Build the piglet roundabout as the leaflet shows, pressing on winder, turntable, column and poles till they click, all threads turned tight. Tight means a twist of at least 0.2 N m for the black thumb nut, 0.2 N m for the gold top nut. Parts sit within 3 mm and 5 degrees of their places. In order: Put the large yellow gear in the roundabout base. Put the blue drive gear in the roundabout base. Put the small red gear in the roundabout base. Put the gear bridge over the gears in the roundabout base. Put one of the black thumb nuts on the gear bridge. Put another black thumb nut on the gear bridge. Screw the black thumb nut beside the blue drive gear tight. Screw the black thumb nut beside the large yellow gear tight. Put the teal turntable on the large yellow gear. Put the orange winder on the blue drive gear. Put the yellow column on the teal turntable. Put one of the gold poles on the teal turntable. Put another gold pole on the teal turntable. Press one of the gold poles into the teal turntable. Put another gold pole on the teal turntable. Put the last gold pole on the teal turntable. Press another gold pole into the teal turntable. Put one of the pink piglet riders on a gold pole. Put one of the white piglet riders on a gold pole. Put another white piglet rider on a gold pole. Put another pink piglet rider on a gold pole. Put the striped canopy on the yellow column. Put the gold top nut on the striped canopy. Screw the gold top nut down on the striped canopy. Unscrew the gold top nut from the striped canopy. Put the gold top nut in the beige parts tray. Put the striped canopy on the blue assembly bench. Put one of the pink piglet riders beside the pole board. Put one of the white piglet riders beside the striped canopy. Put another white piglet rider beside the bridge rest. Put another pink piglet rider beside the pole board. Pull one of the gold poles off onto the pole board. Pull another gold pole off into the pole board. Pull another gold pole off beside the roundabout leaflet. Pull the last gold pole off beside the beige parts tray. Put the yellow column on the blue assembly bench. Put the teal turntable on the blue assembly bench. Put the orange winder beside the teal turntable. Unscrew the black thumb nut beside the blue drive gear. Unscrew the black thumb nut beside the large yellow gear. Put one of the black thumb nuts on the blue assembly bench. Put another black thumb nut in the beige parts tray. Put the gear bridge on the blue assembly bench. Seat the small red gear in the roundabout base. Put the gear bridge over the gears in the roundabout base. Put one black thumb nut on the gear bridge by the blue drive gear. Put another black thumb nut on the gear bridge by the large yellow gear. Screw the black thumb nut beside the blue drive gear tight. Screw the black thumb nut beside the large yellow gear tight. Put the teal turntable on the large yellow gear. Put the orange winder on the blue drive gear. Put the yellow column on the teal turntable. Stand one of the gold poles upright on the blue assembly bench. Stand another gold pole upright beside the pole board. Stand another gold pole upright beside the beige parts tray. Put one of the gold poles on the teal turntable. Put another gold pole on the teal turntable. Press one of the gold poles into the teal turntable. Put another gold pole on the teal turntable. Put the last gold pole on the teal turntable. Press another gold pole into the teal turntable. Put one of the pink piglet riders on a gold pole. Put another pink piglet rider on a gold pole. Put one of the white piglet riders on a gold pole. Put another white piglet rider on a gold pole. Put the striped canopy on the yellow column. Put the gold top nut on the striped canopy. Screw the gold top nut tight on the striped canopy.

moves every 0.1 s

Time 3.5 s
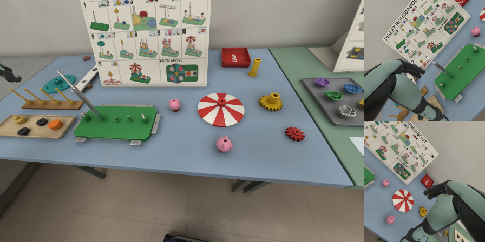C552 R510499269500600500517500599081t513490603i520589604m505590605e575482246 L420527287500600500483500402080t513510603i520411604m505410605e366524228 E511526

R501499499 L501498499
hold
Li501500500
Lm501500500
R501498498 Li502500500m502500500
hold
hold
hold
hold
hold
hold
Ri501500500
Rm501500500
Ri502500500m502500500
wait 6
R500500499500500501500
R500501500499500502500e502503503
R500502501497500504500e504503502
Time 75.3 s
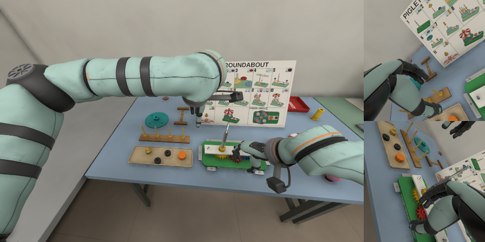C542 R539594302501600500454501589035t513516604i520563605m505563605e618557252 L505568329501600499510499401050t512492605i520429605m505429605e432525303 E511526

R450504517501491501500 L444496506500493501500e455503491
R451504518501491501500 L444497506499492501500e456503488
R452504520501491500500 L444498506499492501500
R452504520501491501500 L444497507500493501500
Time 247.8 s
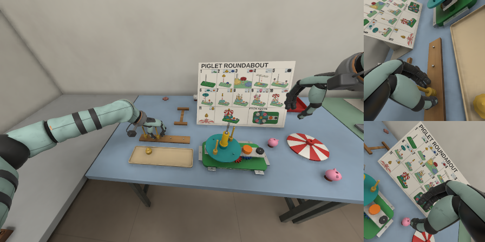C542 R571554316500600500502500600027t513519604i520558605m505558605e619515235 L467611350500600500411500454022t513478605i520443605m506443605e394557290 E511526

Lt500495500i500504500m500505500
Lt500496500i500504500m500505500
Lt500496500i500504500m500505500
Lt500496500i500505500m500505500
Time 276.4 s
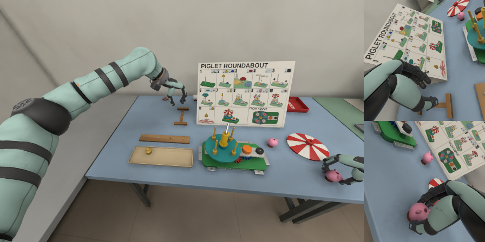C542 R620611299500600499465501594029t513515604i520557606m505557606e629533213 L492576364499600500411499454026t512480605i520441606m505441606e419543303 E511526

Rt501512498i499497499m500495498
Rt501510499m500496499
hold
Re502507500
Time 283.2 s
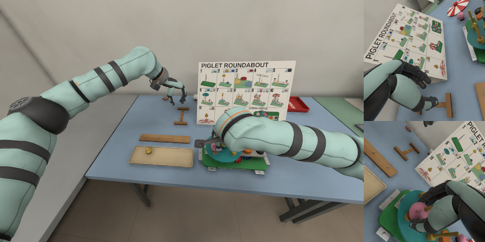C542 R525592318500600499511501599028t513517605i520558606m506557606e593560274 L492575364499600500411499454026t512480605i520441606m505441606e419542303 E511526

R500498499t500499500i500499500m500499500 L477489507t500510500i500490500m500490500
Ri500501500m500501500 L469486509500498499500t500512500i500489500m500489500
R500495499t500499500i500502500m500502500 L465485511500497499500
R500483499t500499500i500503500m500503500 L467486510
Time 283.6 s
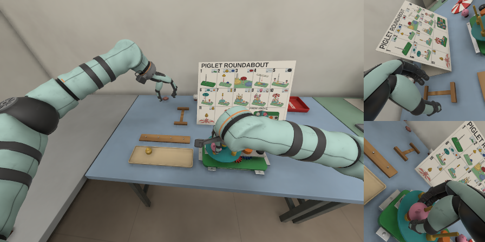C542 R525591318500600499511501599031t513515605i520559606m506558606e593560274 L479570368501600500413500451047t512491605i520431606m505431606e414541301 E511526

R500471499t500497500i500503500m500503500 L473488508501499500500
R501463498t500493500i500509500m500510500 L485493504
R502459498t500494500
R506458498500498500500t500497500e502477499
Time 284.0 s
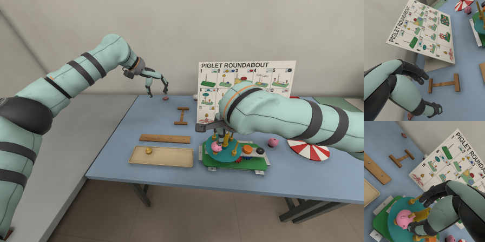C542 R525577318500600499512501599044t513510605i520566606m506567606e594548275 L472568371501600500413501451050t512492605i520430606m505430606e413540300 E511526

R512458498500496500500e507482495
R524461496501494500500e517489488
R535465493501492500500e525495482
R540469492500490500500e528499479
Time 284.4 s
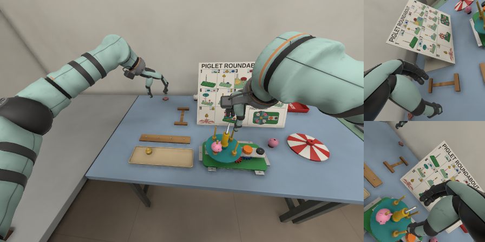C542 R535560317500600500502500600047t513510605i520568606m506569606e601542269 L472568371501600500413501451050t512492605i520430606m505430606e413540300 E511526

R540470492500489500500e525500479
R536472493500491499500e521500481
R529477494500493499500
R516486496500496500500
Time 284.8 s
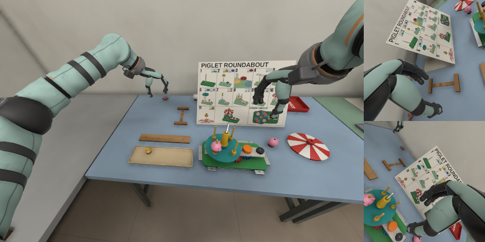C542 R550548314500600500488500599047t513510605i520569606m506569606e611541260 L472568371501600500413501451050t512492605i520430606m505430606e412540300 E511526

hold
hold
hold
hold
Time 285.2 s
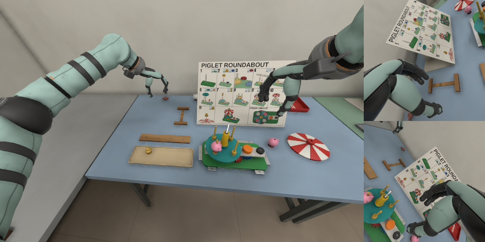C542 R552547314500600500487500599047t513510605i520569606m506569606e612541259 L472568371501600500413501451050t512492605i520430606m505430606e412540300 E511526

hold
L501498498
L501498498
hold
hold
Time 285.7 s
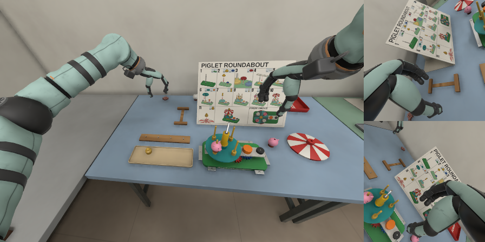C542 R552547314500600500487500599047t513510605i520569606m506569606e611540260 L472568371501600500413501451050t512492605i520430606m505430606e412540300 E511526

B502499500
B510495500
R501499500 L501499499 B520490500
B530485500
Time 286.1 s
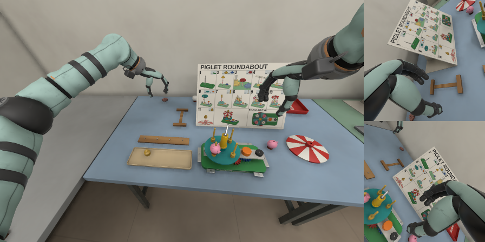C542 R552547314500600501487499599047t513510605i520569606m506569606e613541261 L472567371501600501413501451050t512492605i520430606m505430606e414540302 E511526

L504501502499500501500 B539481499
B546477499
L501498499 B551474499
B555473499
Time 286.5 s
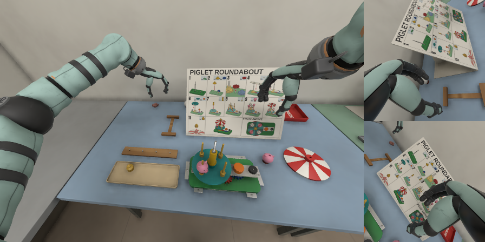C542 R552547314500600500487500599047t513510605i520569606m506569606e612541260 L472568371500600500413500450050t512492605i520430606m505430606e413540301 E511526

B555473499
B554473500
B551475500
B545478499
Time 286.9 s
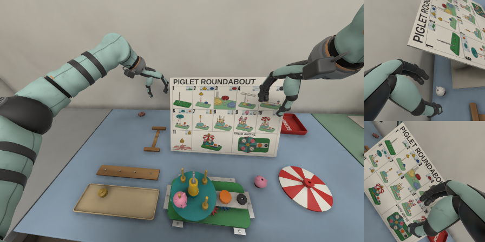C542 R552547314500600500487500599047t513510605i520569606m506569606e611540259 L472568370500600500413500450050t512492605i520430606m505430606e412539300 E511526

B537481499
B528485500
B519491500
B509496499
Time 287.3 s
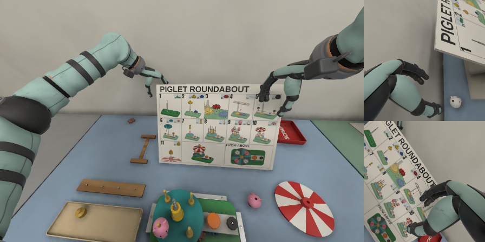C542 R551547313499600500487500599047t513510605i520569606m506569606e611540258 L472567370500600500413500450050t512492605i520430606m505430606e411539299 E511526

hold
hold
hold
hold
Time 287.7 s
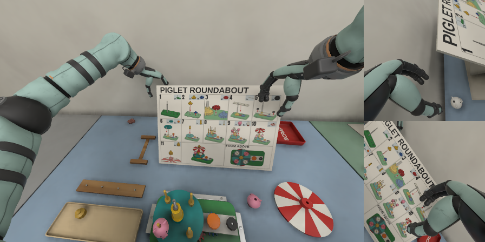C542 R552547314500600500487500599047t513510605i520569606m506569606e612541260 L472567371500600500413500451050t512492605i520430606m505430606e413540301 E511526

hold
hold
hold
hold
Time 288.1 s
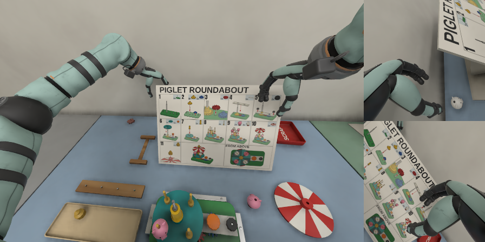C542 R552547314500600500487500599047t513510605i520569606m506569606e611540259 L472567370500600500413500450050t512492605i520430606m505430606e413540300 E511526

R500501499e500499500 L500501499
R500509501e505497496 L500510500e504518506
R501517502499500500500e507499496 L501519500499500500500e503532509
R501523502e508505497 L501525501e501538510
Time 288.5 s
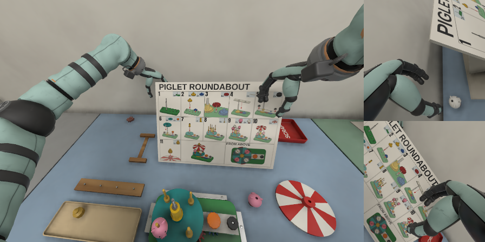C543 R551548313500600499487501599047t513510605i520569606m506569606e613536256 L472569369500600499413500450050t512492605i520430606m505430606e412543300 E511526

R500524501e507510499 L500525501e499537510
R500519499e505512502 L500520500500500500500e498531509
R500517498e504515504 L500517498e498530509
R500518498e503517505 L500517497e498530509
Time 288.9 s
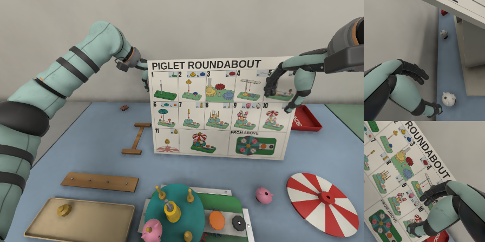C547 R550545305500600499487501599047t513510605i520569606m506569606e614527248 L470566361500600499413500450050t512492605i520430606m505430606e408544295 E511526

R500517498e503517505 L500516498e499528509
R500515498e502517506 L499514499e499526509
R500514498e502517505 L500515498e499527509
R499511497e502515505 L500511497e498525509
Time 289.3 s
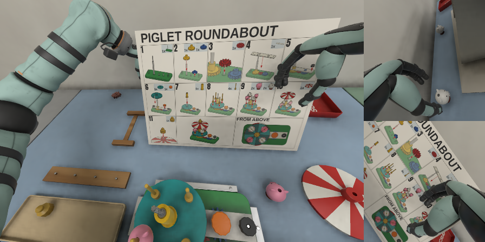C550 R548539298500600499486501599047t513510605i520569606m506569606e614520243 L468560353500600499414500450050t512492605i520430606m505430606e404542290 E511526

R499505496e500512504 L499502496501500500500e499520509
R499497496501500500500e500505502 L499496496
L500494497
R500497496
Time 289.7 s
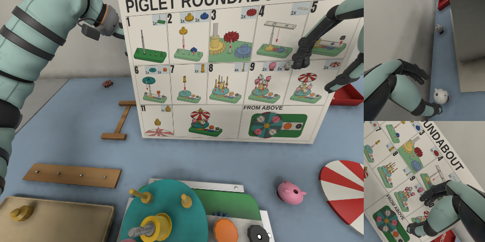C553 R547531292500600501486499599047t513510605i520569606m506569606e614513238 L466551347500600500414500449050t512492605i520430606m505430606e402537286 E511526

hold
hold
E497505
E487526
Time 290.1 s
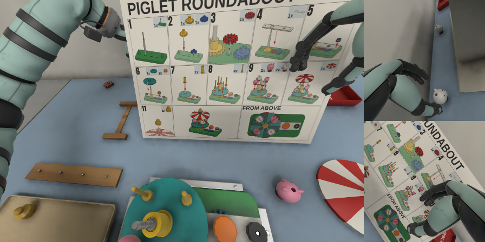C553 R547532292500600500486500599047t513510605i520569606m506569606e614513239 L466552348500600500414500449050t512492605i520430606m505430606e402538287 E511526

E474553
E464572
E465570
E476548
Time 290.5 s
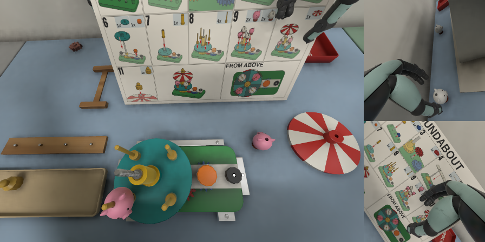C568 R539527302500600500475500597047t513510605i520569606m506569606e612509256 L452547348500600500420500440050t512492605i520430606m505430606e396533280 E503541

hold
L500499499
hold
hold
hold
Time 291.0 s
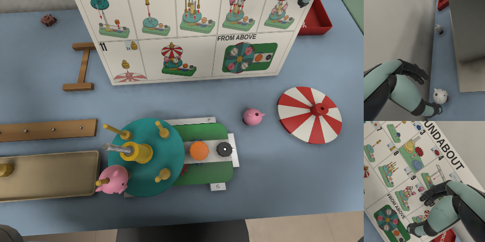C573 R536526305500600500471500596047t513510605i520569606m506569606e610508262 L448546347500600500423500437050t512492605i520430606m505430606e394532277 E501546

hold
L502506505500497500500
L503514511500494500500
L503518514500494500500
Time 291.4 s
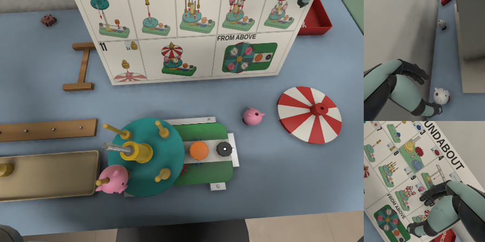C573 R536526305500600500471500596047t513510605i520569606m506569606e610508262 L449551351500600500426500432050t512492605i520430606m505430606e395534278 E501546

L503516512500494500500
L502509506
L501502501
hold
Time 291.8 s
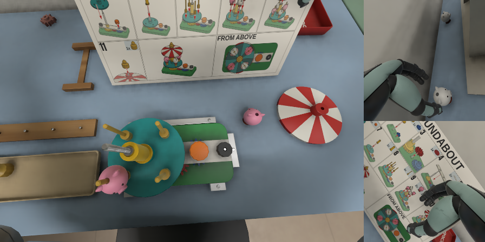C573 R536526305500600500471500596047t513510605i520569606m506569606e610508262 L449555354500600499429500429050t512492605i520430606m505430606e397536280 E501546

hold
L500498499
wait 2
L500498500
hold
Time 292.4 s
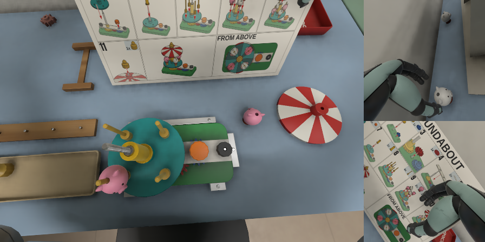C573 R536526305500600500471500596047t513510605i520569606m506569606e610508262 L449555354500600500429500429050t512492605i520430606m505430606e397536280 E501546

hold
hold
L501506497
L501513495501499500500
L500517496
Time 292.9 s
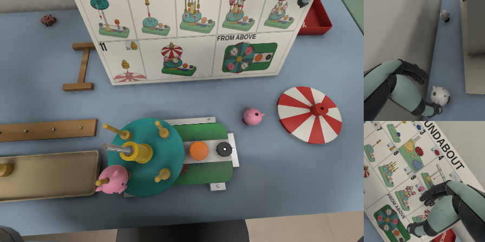C573 R536526305500600500471500596047t513510605i520569606m506569606e610508262 L449558353500600500430500429050t512492605i520430606m505430606e396538279 E501546

L500517498
L500514499
L500509499
L500504499
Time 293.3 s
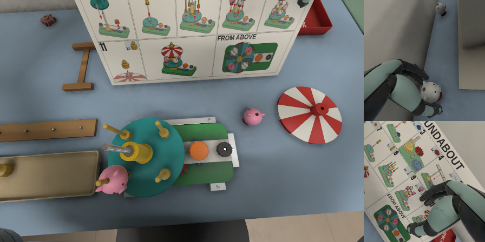C573 R536526305500600500471500596047t513510605i520569606m506569606e610508262 L449565353500600500430500429050t512492605i520430606m505430606e395541278 E501546

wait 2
Lt500497500i500502500m500503500
Lt500495500i500505500m500505500
Lm500505500
Lt500495500i500505500m500506500
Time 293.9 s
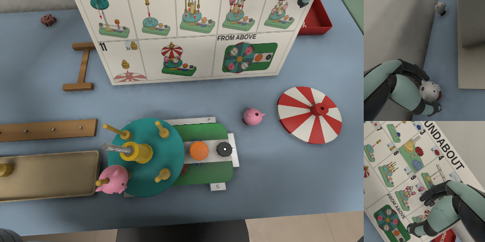C573 R536526305500600500471500596047t513510605i520569606m506569606e610508262 L449565353500600500430500429043t512489605i520433606m505434606e395541278 E501546

Lt500496500i500505500m500506500
Lt500496500i500506500m500506500
Lt500496500i500506500m500506500
Lt500495500i500506500m500506500
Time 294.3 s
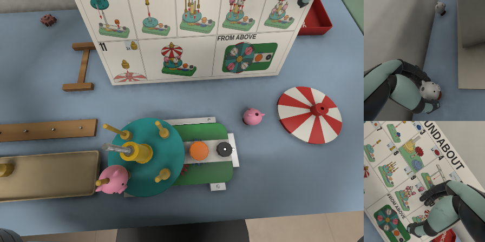C573 R536526305500600500471500596047t513510605i520569606m506569606e610508262 L449565353500600500430500429032t513485605i520440606m505440606e395541278 E501546

Lt500495500i500506500m500506500
Lt500499500i500502500m500501500
Lt500494499i499503499m500502499
Lt501490498i499504499m500504498
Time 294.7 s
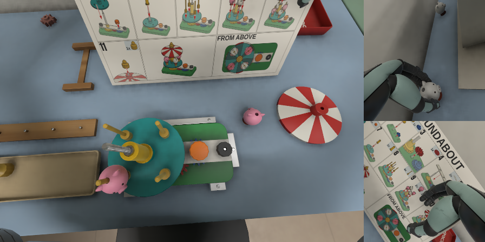C573 R536526305500600500471500596047t513510605i520569606m506569606e610508262 L449565353500600500430500429029t512484605i520443606m505442606e395541278 E501546

L500497498
L500486497t501489498i499506499m500506498
L500473493t501490498
L500466480
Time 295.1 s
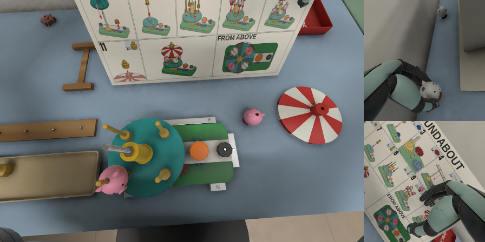C573 R536526305500600500471500596047t513510605i520569606m506569606e610507262 L449559352500600500430500429028t513483605i520443606m505443606e394539278 E501546

L500463468
L500466467
L500472473
L500484484
